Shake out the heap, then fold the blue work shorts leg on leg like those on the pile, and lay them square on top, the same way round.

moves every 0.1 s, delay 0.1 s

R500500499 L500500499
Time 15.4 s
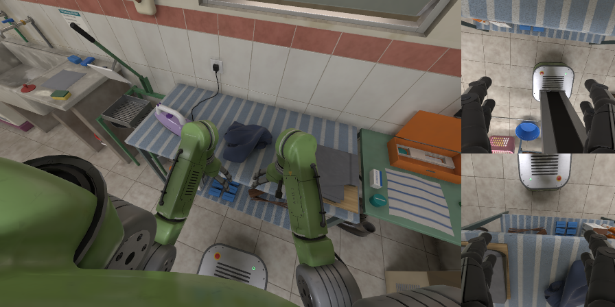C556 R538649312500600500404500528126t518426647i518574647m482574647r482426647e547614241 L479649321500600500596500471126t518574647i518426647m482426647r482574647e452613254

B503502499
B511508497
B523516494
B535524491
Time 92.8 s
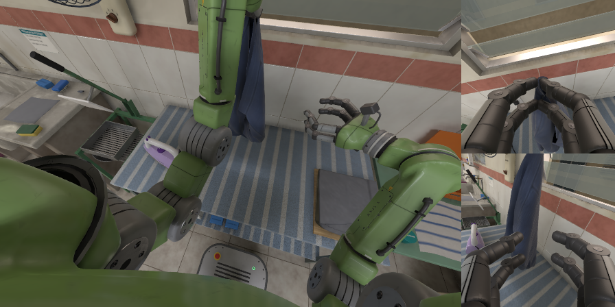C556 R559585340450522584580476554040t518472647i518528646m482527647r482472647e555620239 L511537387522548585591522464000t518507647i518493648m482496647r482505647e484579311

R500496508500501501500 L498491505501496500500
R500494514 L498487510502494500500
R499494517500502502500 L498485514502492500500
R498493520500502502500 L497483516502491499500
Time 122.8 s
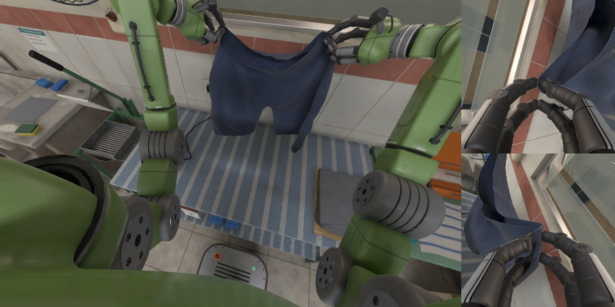C556 R569557380448534578546434559000t518496648i518512647m482507648r482491648e572579274 L488555397552549570508579439000t519507647i518492648m482496647r482505647e455591316

R504500495497497503500e507497506 L498499499500502502500
R506500494495495504500e511496510 L497499499501504503500
R508500493493494505500 L497499499501505504500
R509500493493494506500 L496499499501505504500
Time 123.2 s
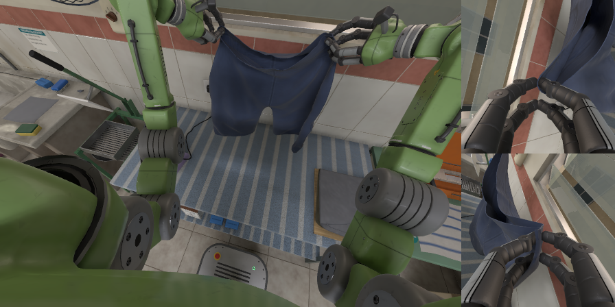C556 R570557379444535575546438564000t518496648i518512647m482507648r482491648e574578275 L488556398552551568504579439000t519507647i518492648m482496647r482505647e454591317

R509500493493494506500e514489510 L496499500501505504500
R508500492492493506500e515491512 L496499499501505504500e498497504
R508500492493493506500e515492512 L496498499501505504500e499498505
R507501494494495505500 L496498499500505503500
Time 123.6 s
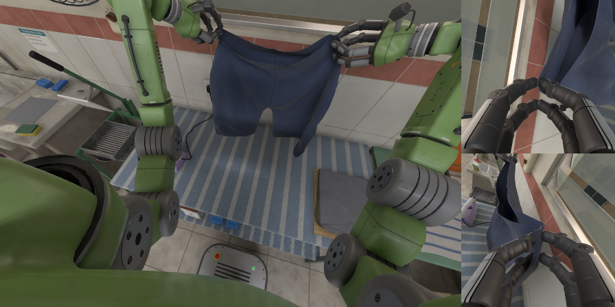C556 R573558376434537565544449574000t518496648i518512647m482507648r482491648e579574278 L487556398554553565495580440000t519507647i518492648m482496647r482505647e453589318

R505500495496496504500e509496509 L497499499500503503500
Re507498506
L499499498
L499498498500501500500
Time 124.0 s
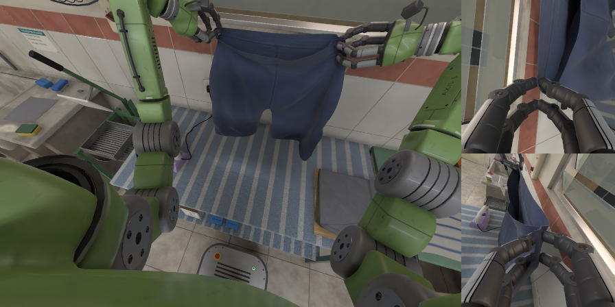C556 R575558374428537559542456579000t518496648i518512647m482507648r482491648e583573281 L486556398555555563489580441000t519507647i518493648m482496647r482505647e452588319

hold
hold
R500499498499500500500
hold
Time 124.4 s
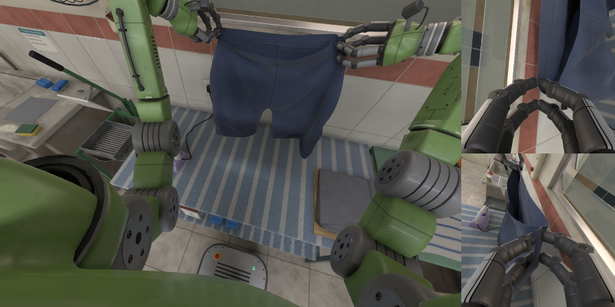C556 R575558374428537559543456579000t518496648i518512647m482507648r482491648e583573281 L486556398556555563488580441000t519507647i518493648m482496647r482505647e452587319

hold
hold
R500499498
hold
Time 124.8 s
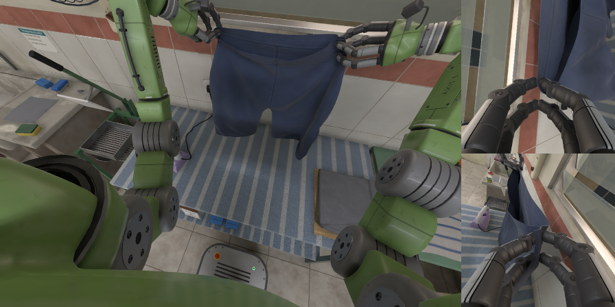C556 R575558374428537559543457580000t518496648i518512647m482507648r482491648e583572281 L486556398555555563488580441000t519507647i518493648m482496647r482505647e452587319

hold
hold
hold
hold
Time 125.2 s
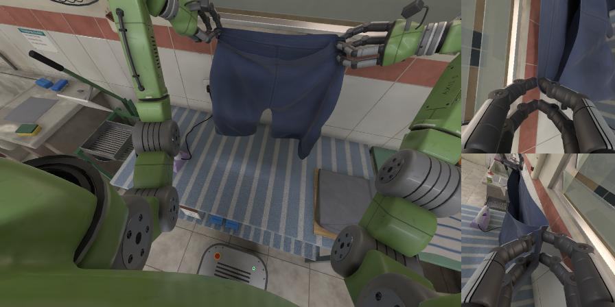C556 R575558375428537559543457579000t518496648i518512647m482507648r482491648e583572281 L486556398555555563488580441000t519507647i518493648m482496647r482505647e452587319

hold
hold
hold
hold
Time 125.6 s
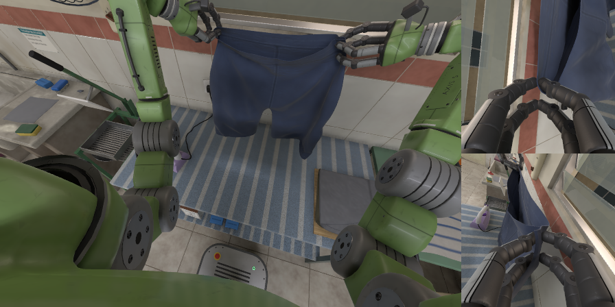C556 R575558374428537559543457579000t518496648i518512647m482507648r482491648e583572281 L486556398555555563488580441000t519507647i518493648m482496647r482505647e452587319

hold
hold
hold
hold
hold
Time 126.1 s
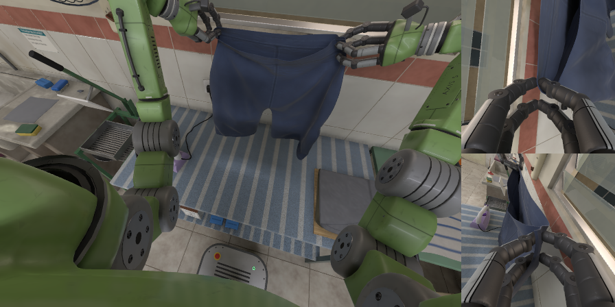C556 R575558374428537559543457579000t518496648i518512647m482507648r482491648e583572281 L486556398555555563488580441000t519507647i518493648m482496647r482505647e452587319

hold
hold
hold
hold
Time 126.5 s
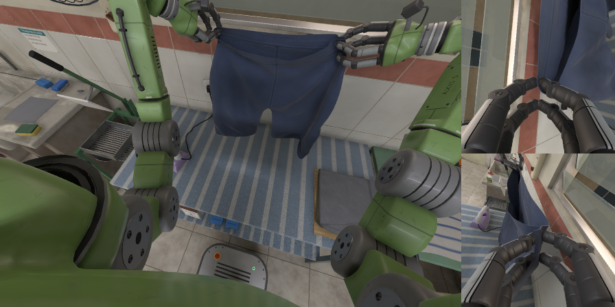C556 R575558374428537559543457579000t518496648i518512647m482507648r482491648e583572281 L486556398555555563488580441000t519507647i518493648m482496647r482505647e452587319

hold
hold
R491452469e500486493 L490453468e500500500
R484414443 L483414442
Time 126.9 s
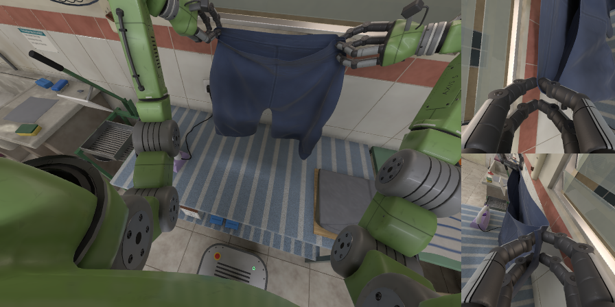C556 R575558374428537559543457580000t518496648i518512647m482507648r482491648e583572281 L486555397556555562489579440000t519507647i518493648m482496647r482505647e452587319

R485424448 L484423448
R493476478 L493474478e499474482
R508540525 L507541526
R518583557 L517582559
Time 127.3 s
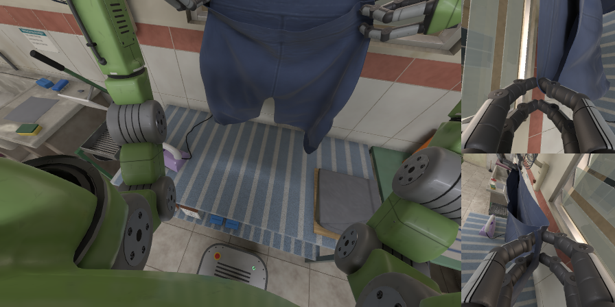C556 R571536361429537559543456579000t518496648i518512647m482507648r482491648e583564278 L482533384556554563489580441000t519507647i518493648m482496647r482505647e449570318

R516574552 L515573553
R506526520 L506525520
R492455470 L491455469
R481411434 L480412433
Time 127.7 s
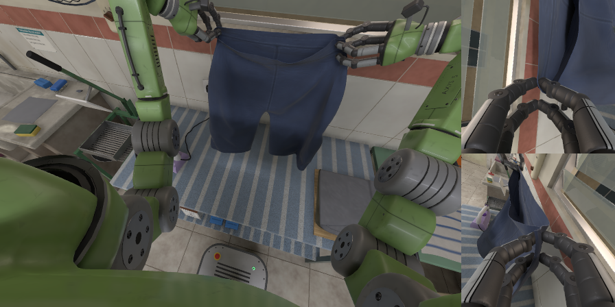C557 R575558373428538558543458580000t518496648i518512647m482507648r482491648e582573278 L485555396555556562488579439000t519507647i518493648m482496647r482505647e451586315

R482424440 L482424439
R493475476 L492475475
R510543530 L508543532
R520587566e503517514 L520587568e512565522
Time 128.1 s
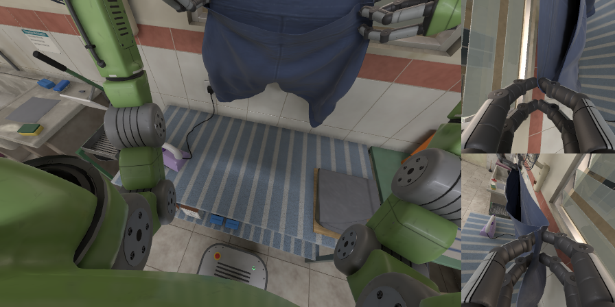C556 R571536361429537560543455579000t518496648i518512647m482507648r482491648e583564280 L481533384556554564489581442000t519507647i518493648m482496647r482505647e450570318

R517576558 L518576559
R506526521 L506525521
R492452467e504501497 L489452467
R481408430e502484489 L479409429e494469495
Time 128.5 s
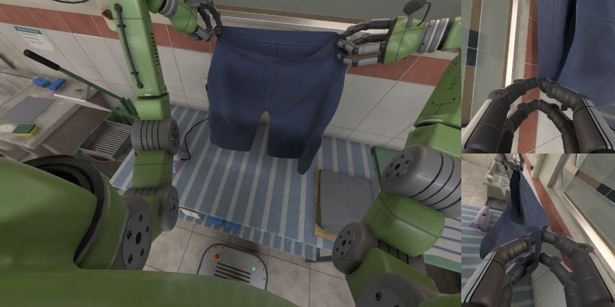C557 R574557372428538558543459580000t518496648i518512647m482507648r482491648e581567275 L485555396555556561488578439000t519507647i518493648m482496647r482505647e450585314

R482424438 L482423437
R491473471 L491473472
R500535499e501500503 L499534500e502523481
R503575508 L502574509
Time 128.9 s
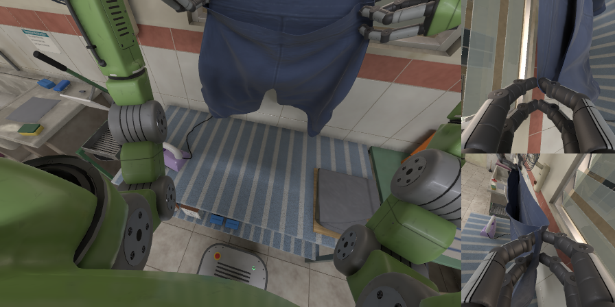C556 R571535359429537560543455579000t518496648i518512647m482507648r482491648e583565280 L481533382555554563489580442000t519507647i518493648m482496647r482505647e449571322

R501576502 L501575505
R499539494 L499538496
L497508489
hold
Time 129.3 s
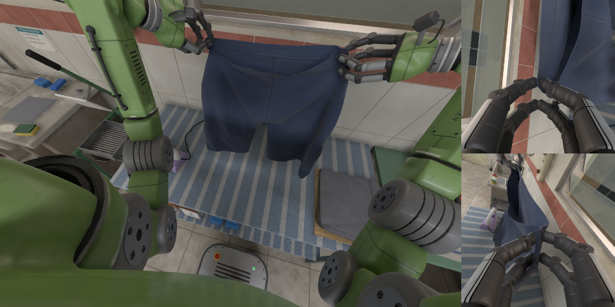C556 R570558356428537559543457579000t518496648i518512647m482507648r482491648e576578266 L480555380555555563489580440000t519507647i518493648m482496647r482505647e448590306

hold
hold
hold
hold
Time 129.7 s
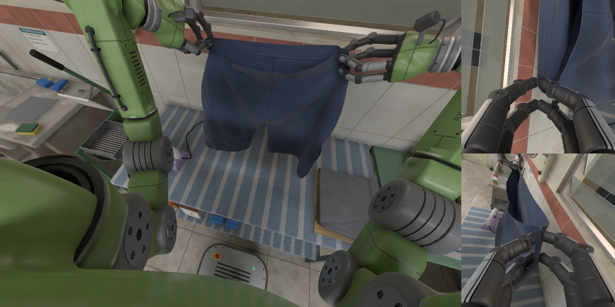C556 R570557357428537559543457579000t518496648i518512647m482507648r482491648e577578269 L481555380556555563489580441000t519507647i518493648m482496647r482505647e449590309

hold
hold
hold
hold
